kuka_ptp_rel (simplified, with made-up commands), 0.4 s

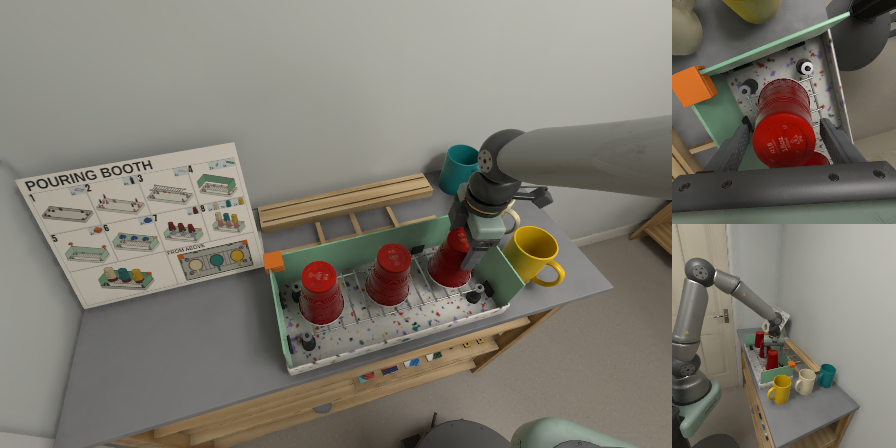R joints 34 13 -18 117 5 52 -76, 308 -325 155, 0 0 -100, -36 93 0, 80. Torso joints 520. Base. Camera 412 101 682, 22 -58 -78, -94 -35 -1

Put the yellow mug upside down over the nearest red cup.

PTP_REL {A1 -0.36, A2 -2.11, A3 -0.19, A4 -2.09, A5 -0.98, A6 4.10, A7 0.88}
GRIP(95.1)
